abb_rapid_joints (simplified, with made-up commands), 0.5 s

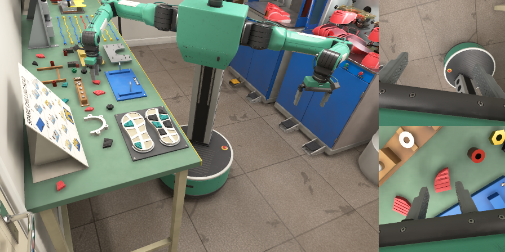R joints 104 113 -115 125 79 -83 92, 301 -557 908, 0 0 -100, -98 -20 0, 45. L joints 104 103 -92 125 -86 101 -141, 346 526 1054, 0 0 -100, 29 -96 0, 110. Torso joints 646. Base. Camera 1475 225 1700, -76 -15 -63, -27 96 9
T_ROB_R: MoveAbsJ [104.1,112.6,-115.2,124.7,78.7,-83.1,92.4], v10, fine, tool0;
T_ROB_R: g_MoveTo 45.1;
T_ROB_L: MoveAbsJ [104.0,103.0,-92.1,124.7,-86.0,101.5,-140.8], v10, fine, tool0;
T_ROB_L: g_MoveTo 110.0;
Set_torso [646.0];
Set_base [0.0,0.0,0.0];

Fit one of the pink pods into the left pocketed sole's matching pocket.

T_ROB_R: MoveAbsJ [102.8,111.7,-117.9,123.7,77.1,-79.4,94.2], v30, fine, tool0;
